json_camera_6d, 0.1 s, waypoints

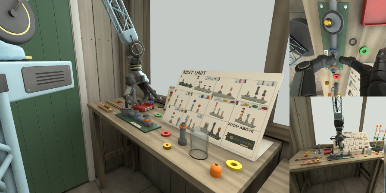R -34 42 813, 6 99 15, 82 -14 56, 7, tips 0 -18 158, 30 122 160, 0 13 160, -30 125 157. Camera 312, -1 -97 -23
{"arm": {"position": [-0.034, 0.042, 0.813], "rotation": [-0.570, -0.084, 0.817, 0.819, -0.136, 0.558], "gripper": 0.007, "thumb": [0.000, -0.018, 0.158], "index": [0.030, 0.122, 0.160], "middle": [0.000, 0.013, 0.160], "ring": [-0.030, 0.125, 0.157]}}

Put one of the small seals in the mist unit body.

{"arm": {"position": [-0.033, 0.042, 0.813], "rotation": [-0.558, -0.090, 0.825, 0.827, -0.136, 0.545], "gripper": 0.018, "thumb": [0.000, -0.023, 0.158], "index": [0.030, 0.126, 0.156], "middle": [0.000, 0.021, 0.160], "ring": [-0.030, 0.125, 0.157]}}
